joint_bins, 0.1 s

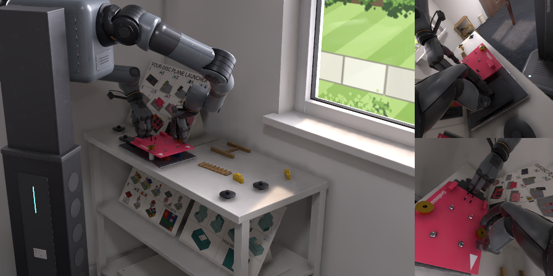R joints 16 67 -53 92 -87 24 136, 451 -225 66, 0 1 -100, 67 74 0, 35, tips 16 21 124, 26 73 125, 6 72 125, -13 40 65. L joints 44 16 -60 66 84 -68 -80, 481 -46 47, 0 0 -100, 52 86 0, 9, tips 16 -33 123, 24 -57 125, 6 -58 125, -14 -43 56. Torso joints 771. Base. Camera -1542 -1037 849, 89 31 -34, 33 -94 0

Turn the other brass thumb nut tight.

129 132 129 133 128 130 130 91 128 128 128 128 128 128 128 128 128 128 128 128 128 128 128 128 128 128 128 0 128 128 128 128 128 128 128 128 128 128 128 128 128 128 128 128
